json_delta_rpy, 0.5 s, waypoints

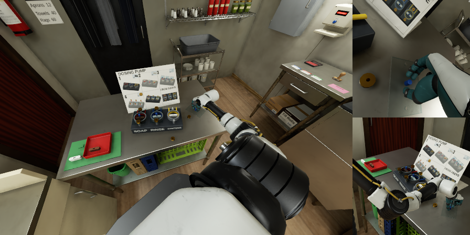R 442 -582 23, 0 0 -100, 97 -23 0, 24, tips 15 27 124, 23 66 125, 7 66 125, -10 40 66, -21 39 60. Base. Head -40 50. Camera 50 -56 682, 49 -41 -77, -64 -77 0

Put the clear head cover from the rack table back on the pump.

{"arm": {"position": {"x": -0.8, "y": 0.2, "z": -1.4}, "rotation": {"roll": 0.0, "pitch": 0.0, "yaw": -0.1}, "grip": 0.24, "thumb": {"thumb_x": 0.2, "thumb_y": 0.2, "thumb_z": 0.1}, "index": {"index_x": 0.0, "index_y": 0.1, "index_z": 0.0}, "middle": {"middle_x": 0.0, "middle_y": 0.1, "middle_z": 0.0}, "ring": {"ring_x": 0.0, "ring_y": 0.1, "ring_z": 0.0}, "little": {"little_x": 0.2, "little_y": -0.1, "little_z": 0.0}}}
